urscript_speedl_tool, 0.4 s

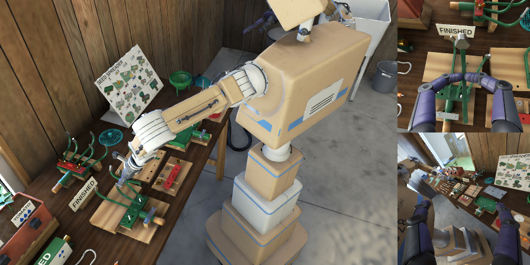R 234 604 1237, -76 40 -50, -32 44 84, 126, tips 0 -74 146, 0 74 147. L -318 973 716, -53 84 13, 25 0 97, 2, tips 0 10 131, 0 -9 131. Base. Camera 1955, -1 71 71, 100 1 0

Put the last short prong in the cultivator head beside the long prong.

speedl(in_tool([0.000, 0.000, 0.000, 0.00, 0.00, 0.00]), a=5) # right
rq_move(0) # right
set_thumb([0.000, 0.000, 0.000]) # right
set_index([0.000, 0.000, 0.000]) # right
speedl(in_tool([-0.061, -0.181, 0.051, 0.02, -0.01, -0.04]), a=5) # left
rq_move(255) # left
set_thumb([0.000, 0.000, 0.000]) # left
set_index([0.000, 0.000, 0.000]) # left
set_base([0.000, 0.000, 0.000])
